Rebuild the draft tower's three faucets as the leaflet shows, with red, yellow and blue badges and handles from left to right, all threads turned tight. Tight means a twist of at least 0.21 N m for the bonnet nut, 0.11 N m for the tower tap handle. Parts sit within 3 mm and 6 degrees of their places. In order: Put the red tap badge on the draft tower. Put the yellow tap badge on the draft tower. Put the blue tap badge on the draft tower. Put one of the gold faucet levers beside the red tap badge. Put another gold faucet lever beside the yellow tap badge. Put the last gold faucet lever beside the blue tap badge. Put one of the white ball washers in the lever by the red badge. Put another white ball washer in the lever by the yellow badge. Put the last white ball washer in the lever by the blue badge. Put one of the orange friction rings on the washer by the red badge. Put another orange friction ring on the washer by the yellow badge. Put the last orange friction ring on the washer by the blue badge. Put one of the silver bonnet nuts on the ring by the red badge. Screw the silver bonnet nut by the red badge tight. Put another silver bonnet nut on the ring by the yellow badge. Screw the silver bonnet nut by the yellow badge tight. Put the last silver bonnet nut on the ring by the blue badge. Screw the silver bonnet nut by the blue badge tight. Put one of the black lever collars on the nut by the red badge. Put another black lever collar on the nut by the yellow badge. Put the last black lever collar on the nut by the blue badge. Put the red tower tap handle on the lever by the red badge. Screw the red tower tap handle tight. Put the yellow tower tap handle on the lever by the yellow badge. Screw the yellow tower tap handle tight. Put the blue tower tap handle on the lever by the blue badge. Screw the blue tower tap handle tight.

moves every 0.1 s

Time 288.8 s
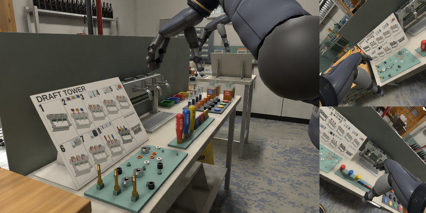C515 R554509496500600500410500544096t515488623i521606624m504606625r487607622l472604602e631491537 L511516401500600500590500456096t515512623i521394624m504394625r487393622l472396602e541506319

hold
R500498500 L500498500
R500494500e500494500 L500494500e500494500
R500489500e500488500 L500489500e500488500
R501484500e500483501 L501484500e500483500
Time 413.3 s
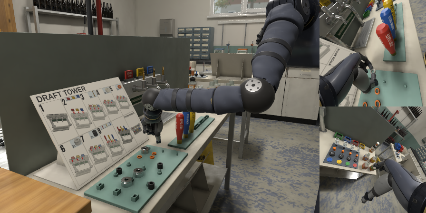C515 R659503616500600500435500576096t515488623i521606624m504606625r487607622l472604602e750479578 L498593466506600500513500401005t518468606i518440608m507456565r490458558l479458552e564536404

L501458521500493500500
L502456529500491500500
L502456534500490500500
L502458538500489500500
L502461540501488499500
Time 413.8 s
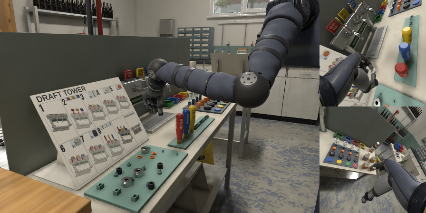C515 R659503616500600500435500576096t515488623i521606624m504606625r487607622l472604602e750479578 L499573480506600501527499404005t518468606i518440608m507456565r490458558l479458552e559532405

L502463541501487499500e482501520
L503465542500486500500e480502525
L503467544500486500500e478502529
L503468545501485500500e477501535
L503469547501485500500e478502542
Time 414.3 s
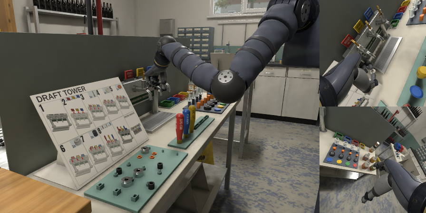C515 R659503616500600500435500576096t515488623i521606624m504606625r487607622l472604602e750479578 L501552505505600503553499415005t518468606i518440608m507456565r490458558l479458552e547532419

L503470548500485500500
L503472548500485500500
L503474549501486500500
L503476550501486500500
L503478551500486500500
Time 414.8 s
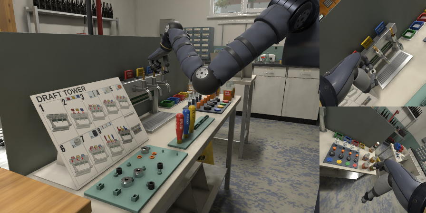C515 R659503616500600500435500576096t515488623i521606624m504606625r487607622l472604602e750479578 L502538531505600505573500432005t518468606i518440608m507456565r490458558l479458552e538532447

L503480552500487500500
L503483553500488501500
L503487553500489501500
L504491553500490500500
L503498551500492500500
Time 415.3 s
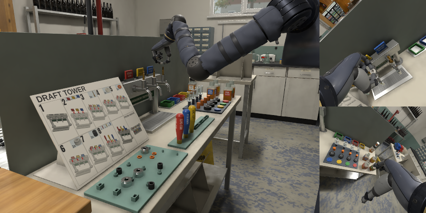C515 R659503616500600500435500576096t515488623i521606624m504606625r487607622l472604602e750479578 L504529559504600505587499450005t518468606i518440608m507456565r490458558l479458552e538525478

L503504545501494501500
L502508533501496501500
L501509521
L500507510
hold
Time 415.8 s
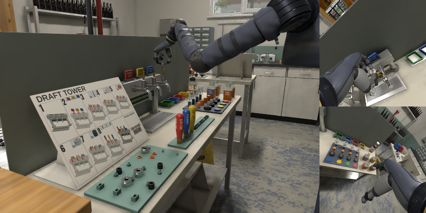C515 R659503616500600500435500576096t515488623i521606624m504606625r487607622l472604602e750479578 L505532575503600505590500456005t518468606i518440608m507456565r490458558l479458552e542520492

hold
hold
hold
hold
L500503500
L501506500500499501500
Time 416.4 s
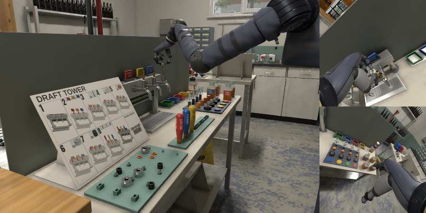C515 R659503616500600500435500576096t515488623i521606624m504606625r487607622l472604602e750479578 L505533575503600506589500455005t518468606i518440608m507456565r490458558l479458552e542521491

L501508499
L501507499
L500508500
L500509500
L500513500
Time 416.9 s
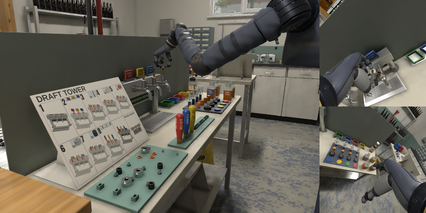C515 R659503616500600500435500576096t515488623i521606624m504606625r487607622l472604602e750479578 L505537575502600506590501456005t518468606i518440608m507456565r490458558l479458552e543523490

L500515500
L500516500
L500515500
L500511499
L500507499t500499499i501504498
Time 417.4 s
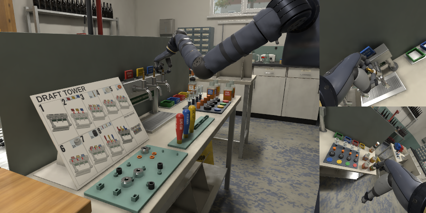C515 R659503616500600500435500576096t515488623i521606624m504606625r487607622l472604602e750479578 L505545575502600506590501456005t518468606i518440608m507456565r490458558l479458552e545526489

Lt500499500i500501499
L500501500t500501500i500499500
Lt500502500i500498500
Lt500504500i500497500
Lt500505501i500496500
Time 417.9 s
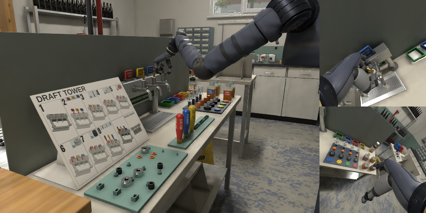C515 R659503616500600500435500576096t515488623i521606624m504606625r487607622l472604602e750479578 L505546575502600506590501456009t518470607i518438608m507456565r490458558l479458552e545527488

Lt499504500i499495500m500501504r500500503l500500502
Lt499501499i499496499m500500506r500500504l500501503
Lt500500499m500500506r500501503l500501503
Lm499500505r500500502l501503504
Lr500500502
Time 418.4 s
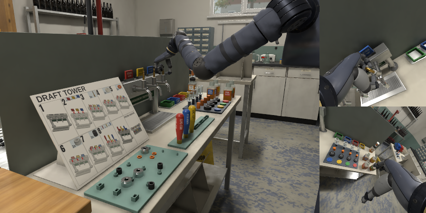C515 R659503616500600500435500576096t515488623i521606624m504606625r487607622l472604602e750479578 L505546575502600506590501456014t517474606i517432608m507456571r490459561l478460555e545527488

Lm500500502r500500502l500501504
Li500501500r500500502l500500502
Lm500500501r500500502
Lr500500502
L500499500
L500492500r500501501
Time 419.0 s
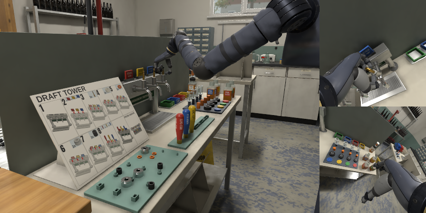C515 R659503616500600500435500576096t515488623i521606624m504606625r487607622l472604602e750479578 L505546575502600506590501456014t517474606i517433608m506457574r490459565l479461559e545527488

L500485500
L500480500
L501478499i500499500
L502479494
L504482486500501500500
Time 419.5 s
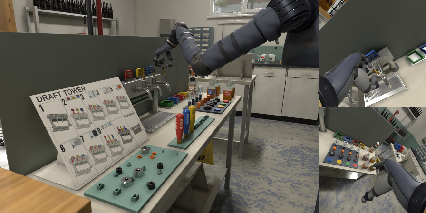C515 R659503616500600500435500576096t515488623i521606624m504606625r487607622l472604602e750479578 L506535574502600506590501456014t517474606i517432608m506457574r490460566l479462559e543523490

L506487472
L507492460500501500500
L506499451500502500500e492515459
L505504447500503499500
L503509446500503499500
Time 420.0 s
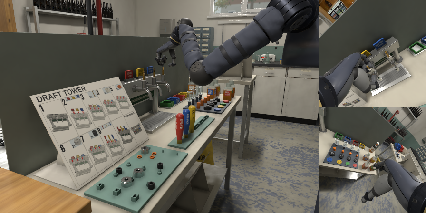C515 R659503616500600500435500576096t515488623i521606624m504606625r487607622l472604602e750479578 L509533551502600507588502453014t517474606i517432608m506457574r490460566l479461559e540530473

L501513447499503499500
L499516448499503500500
L498519448499503500500
L497521449499504499500
L495521450500504499500
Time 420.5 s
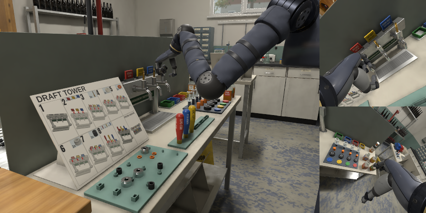C515 R659503616500600500435500576096t515488623i521606624m504606625r487607622l472604602e750479578 L508542523502600506585501447014t517474606i517432608m506457574r490460566l479461559e542536443

L494522451500504500500
L494524452499504500500
L494525452499504499500
L493525453500503499500
L492526453500503500500
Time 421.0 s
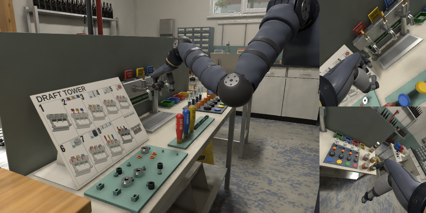C515 R659503616500600500435500576096t515488623i521606624m504606625r487607622l472604602e750479578 L504555498503600506581500442014t517474606i517432608m506457574r490460566l479461559e553534414

L491527454500504500500
L490528454499504500500
L490529455499503500500
L489529456500503500500
L488530457500503500500
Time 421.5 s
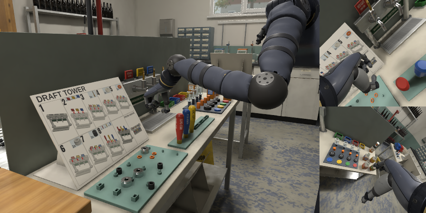C515 R659503616500600500435500576096t515488623i521606624m504606625r487607622l472604602e750479578 L499570474504600505577500436014t517474606i517432608m506457574r490460566l479461559e567531397

L487530457499503500500
L485531458499503500500
L483532460500503500500
L481532462500503500500
L479530467
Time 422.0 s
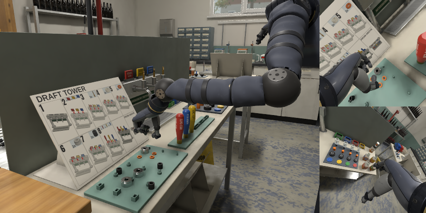C515 R659503616500600500435500576096t515488623i521606624m504606625r487607622l472604602e750479578 L490587452504600505573500432014t517474606i517432608m506457574r490460566l479461559e572529392

L478527474
L480520484500501500500
L484512492
L491506497
L497502499499500501500
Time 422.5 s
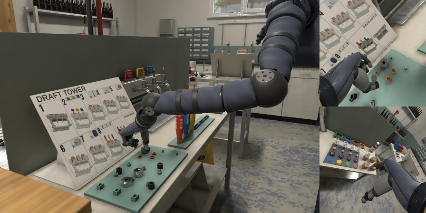C515 R659503616500600500435500576096t515488623i521606624m504606625r487607622l472604602e750479578 L482595446505600505573500431014t517474606i517432608m506457574r490460566l479461559e567530396

hold
hold
L501506501
L500513502
L500516502
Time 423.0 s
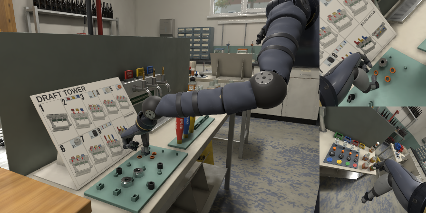C515 R659503616500600500435500576096t515488623i521606624m504606625r487607622l472604602e750479578 L482598446504600504573500431014t517474606i517432608m506457574r490460566l479461559e567531397

L500514501
L501511500
L500507500
L500504500
hold
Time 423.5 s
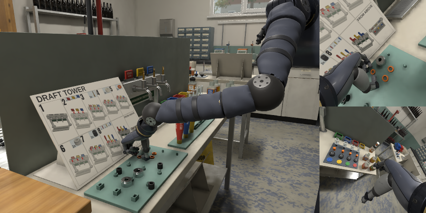C515 R659503616500600500435500576096t515488623i521606624m504606625r487607622l472604602e750479578 L482603446504600504573500431014t517474606i517432608m506457574r490460566l479461559e567533399

hold
Lt500496500i500504500
Lt500495500i500505500
hold
Li501505500
Lt500499500i501505500
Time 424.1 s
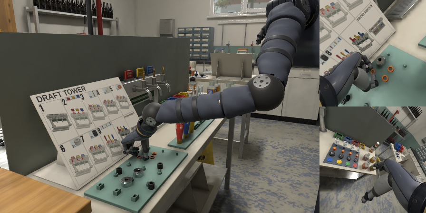C515 R659503616500600500435500576096t515488623i521606624m504606625r487607622l472604602e750479578 L482603446504600504573500431008t517469606i518436608m506457574r490460566l479461559e567533399

Lt500499500i501505500
Lt500497500
Lt500500499i500501499
Lt500498498i500503498m500500497r500500497l500499498
Ll501500497
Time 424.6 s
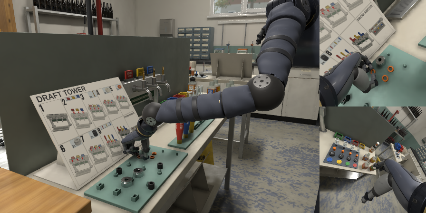C515 R659503616500600500435500576096t515488623i521606624m504606625r487607622l472604602e750479578 L482603446504600504573500431005t517468606i518440608m506457573r490460565l479461559e567533399

Lt501497499i501504498m500500497r500500497l501499497
Lm500500497r500500497l501499498
Lm500500497r500500497l500500498
Lm500500497r500500497l500500498
hold
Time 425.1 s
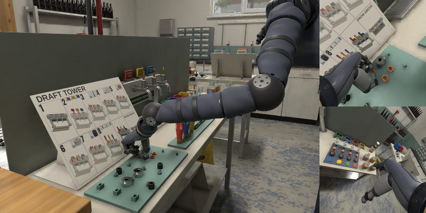C515 R659503616500600500435500576096t515488623i521606624m504606625r487607622l472604602e750479578 L482603446504600504573500431004t518467606i519440608m506457569r490460561l479461555e567533399

L500500500i500505498m500500497r500499498l500499498
L500496500
L500492501
L500490501m500499499r499499499l500499499
L500489500
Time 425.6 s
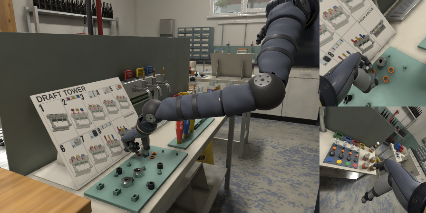C515 R659503616500600500435500576096t515488623i521606624m504606625r487607622l472604602e750479578 L482600447504600504573500431004t518468606i518440608m506456565r490459558l479459552e567532398

L500483502
L500477507500499500500
L500469515500498500500
L500462522500497500500
L499458528500497500500
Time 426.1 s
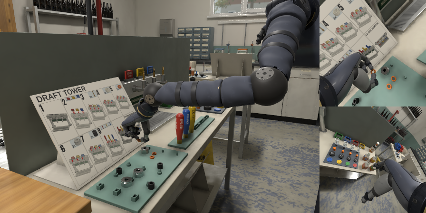C515 R659503616500600500435500576096t515488623i521606624m504606625r487607622l472604602e750479578 L482589451504600504574500433005t518468606i518440608m506456565r490458558l478459552e566528395

L500458533500496500500
L499459536501496500500
L499461537501496499500
L500462538500495499500
L500463539500495500500
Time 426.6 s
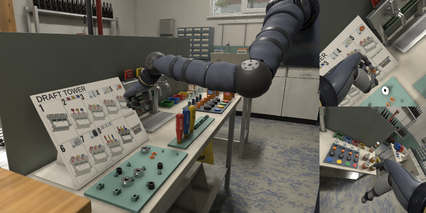C515 R659503616500600500435500576096t515488623i521606624m504606625r487607622l472604602e750479578 L482565471504600505579500439005t518468606i518440608m506456565r490458558l478459552e556524399

L500464540500495500500
L500465541500494500500
L499466543501494500500
L499468543501495500500
L500470544500495500500t499497499r500499500e475500540
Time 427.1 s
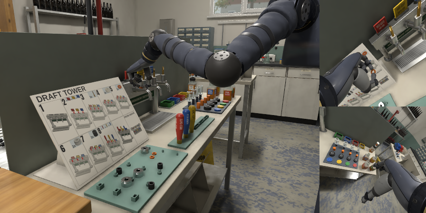C515 R659503616500600500435500576096t515488623i521606624m504606625r487607622l472604602e750479578 L482546494503600505585500448005t518468606i518440608m506456565r490458558l478459552e541519411

L500471545500496500500e477504546
L500473547501496500500
L499476548500496500500
L500481547500497500500
L500487542500497500500
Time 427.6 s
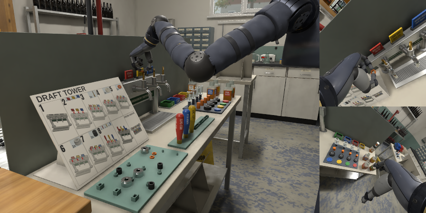C515 R659503616500600500435500576096t515488623i521606624m504606625r487607622l472604602e750479578 L481533518503600505589499454005t517468607i518441608m506456565r490458558l478459552e531520438

L500495532
L500500522
L500501511
hold
L500500500501500501500
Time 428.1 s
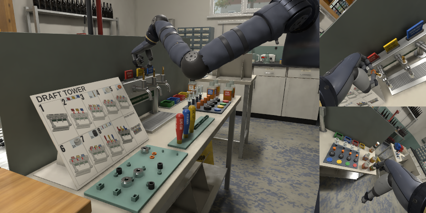C515 R659503616500600500435500576096t515488623i521606624m504606625r487607622l472604602e750479578 L481532529503600505590499456005t517468607i518441608m506456565r490458558l478459552e530520449

hold
hold
L500503499501500498500
L499506499501500497500
L499508499
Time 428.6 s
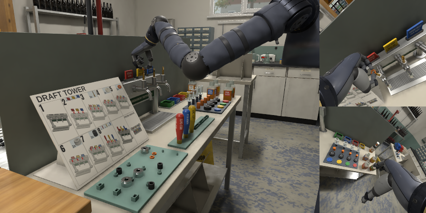C515 R659503616500600500435500576096t515488623i521606624m504606625r487607622l472604602e750479578 L481534529505600506590499456005t517468607i518441608m506456565r490458558l478459552e530521448

L499507499
L500507500
L500508500
L500512500
L500515500
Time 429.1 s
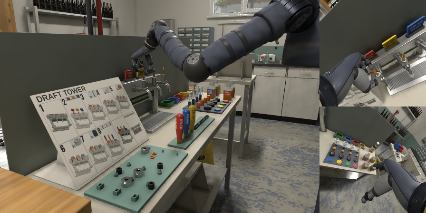C515 R659503616500600500435500576096t515488623i521606624m504606625r487607622l472604602e750479578 L481538529505600506590498456005t517468607i518441608m506456565r490458558l478459552e531523447

L500516500
L500519500
L499513500
L500507500t500497498i501503499
L501502500t500499499i500501499
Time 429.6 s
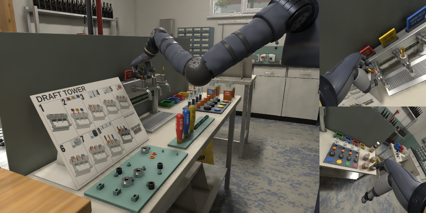C515 R659503616500600500435500576096t515488623i521606624m504606625r487607622l472604602e750479578 L481545528505600506590498456005t517468607i518441608m506456565r490458558l478459552e533525446

Lt500501500i500499500
L500501500t500503501i500498500
Lt500504501i500496500
Lt500506501i499494500m500500501r500500501l500500501
Lt500503500i499495500m500501505r500502503l500500503
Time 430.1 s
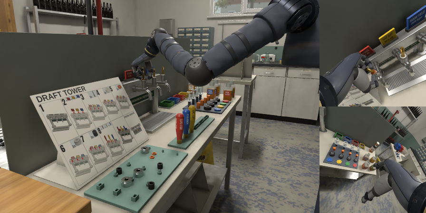C515 R659503616500600500435500576096t515488623i521606624m504606625r487607622l472604602e750479578 L481545529505600506590498456011t517472608i518436608m506456565r490458558l478459552e533525446

Lt500501499m500501507r500502504l500501503
Lt500500499m500500506r500502504l500500503
Lm500500504r500501503l501502503
Lr500500502l501502503
Lm500500502r500500502l501501503
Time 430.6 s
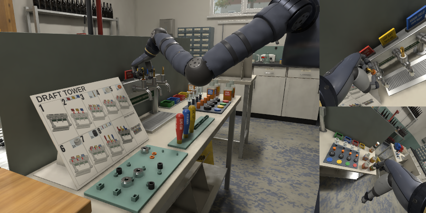C515 R659503616500600500435500576096t515488623i521606624m504606625r487607622l472604602e750479578 L481545529505600506590498456014t517474607i517433608m506457573r490460563l479461557e533525446

Lr500500502
L500498500
L500492500r500499501l500500501
L500485500
L500480500
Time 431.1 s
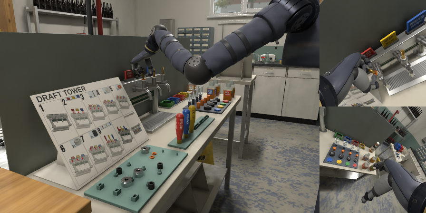C515 R659503616500600500435500576096t515488623i521606624m504606625r487607622l472604602e750479578 L481542528505600506590498456014t517474607i517433608m506457574r490460566l479461560e532524447

L500479499i500499500
L501482492
L502487484
L504498471500499500500
L506507459500498500500
